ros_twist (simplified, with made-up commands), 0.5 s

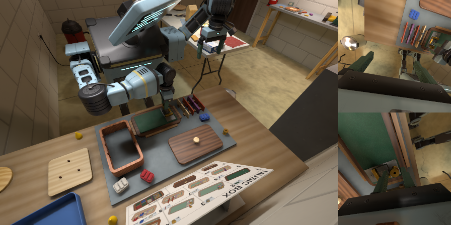R 359 76 71, -1 0 -100, -99 13 1, 36. L 335 328 303, 0 0 -100, 0 -100 0, 110. Base. Camera 880 -180 681, -57 31 -76, 45 89 3

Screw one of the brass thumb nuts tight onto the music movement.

right_twist: {linear: {x: 0.000, y: 0.000, z: 0.000}, angular: {x: 0.00, y: 0.00, z: -0.30}}
right_gripper: {position: 0.003}
left_twist: {linear: {x: 0.000, y: 0.000, z: 0.000}, angular: {x: 0.00, y: 0.00, z: 0.00}}
left_gripper: {position: 0.110}
cmd_vel: {linear: {x: 0.000, y: 0.000}, angular: {z: 0.000}}
